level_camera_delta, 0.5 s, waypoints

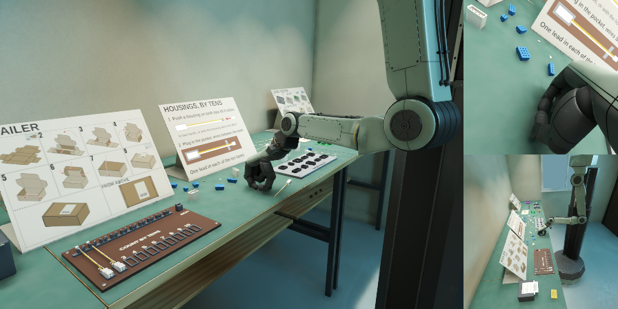R 84 378 931, 0 100 0, -68 0 74, 0, tips 22 46 129, 25 66 131, 8 52 89, -14 49 80. Base. Camera 1157, 0 26 96, 100 2 0

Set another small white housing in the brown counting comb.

R500500500500500500501t501504497i501495497m500500497r500500496 B500500500
